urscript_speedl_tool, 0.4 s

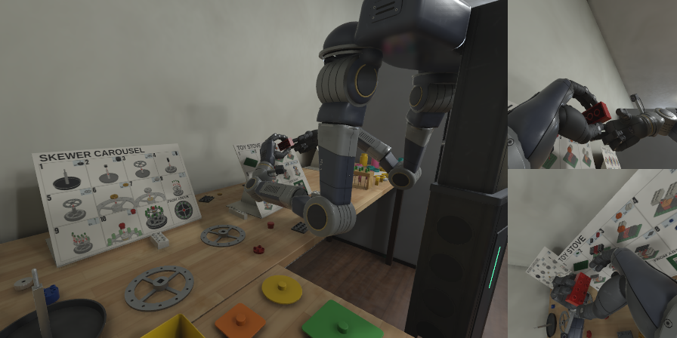R 160 97 973, -73 14 -67, -55 46 70, 74, tips 15 3 124, 24 91 126, 6 91 126, -10 40 66, -22 39 59. L 127 101 933, 73 -16 67, 43 86 -26, 25, tips 15 -27 124, 24 -67 125, 7 -68 125, -10 -42 56, -22 -42 51. Base. Camera 373, 1 21 98, 100 -2 0

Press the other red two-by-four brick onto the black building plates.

speedl(in_tool([0.000, 0.000, 0.049, -0.02, -0.03, -0.02]), a=5) # right
rq_move(60) # right
set_thumb([0.000, 0.000, 0.000]) # right
set_index([0.000, 0.000, 0.000]) # right
set_middle([0.000, 0.000, 0.000]) # right
set_ring([0.000, 0.000, 0.000]) # right
set_little([0.000, 0.000, 0.000]) # right
speedl(in_tool([-0.001, 0.001, 0.000, 0.00, 0.00, 0.00]), a=5) # left
rq_move(226) # left
set_thumb([0.000, 0.000, 0.000]) # left
set_index([0.000, 0.000, 0.000]) # left
set_middle([0.000, 0.000, 0.000]) # left
set_ring([0.000, 0.000, 0.000]) # left
set_little([0.000, 0.000, 0.000]) # left
set_base([0.000, 0.000, 0.000])
